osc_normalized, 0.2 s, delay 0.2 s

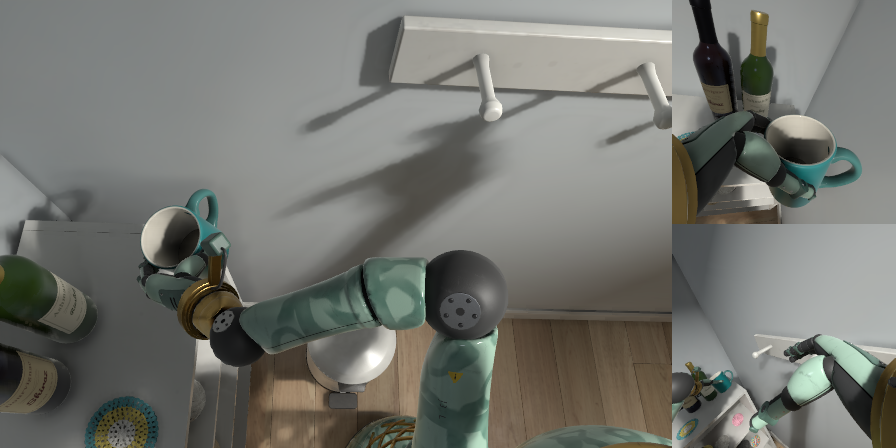R 361 -95 1440, -23 84 -49, 95 29 5, 81, tips 13 -10 103, 18 89 104, 3 90 105. L 360 471 1168, 80 0 -60, 21 -94 28, 70, tips 13 4 105, 16 -79 105, 3 -77 106. Camera 149 316 1788, 38 -6 -92, 1 -100 7

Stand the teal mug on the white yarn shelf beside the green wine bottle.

[0.000, 0.000, 0.000, 0.000, 0.000, 0.000, -1.00, 0.000, 0.000, 0.000, 0.000, 0.000, 0.000, 0.000, 0.000, 0.000, -0.014, 0.167, -0.162, 0.126, 0.089, 0.139, -0.36, -0.007, 0.001, 0.000, 0.000, 0.000, 0.000, 0.000, 0.000, 0.000]
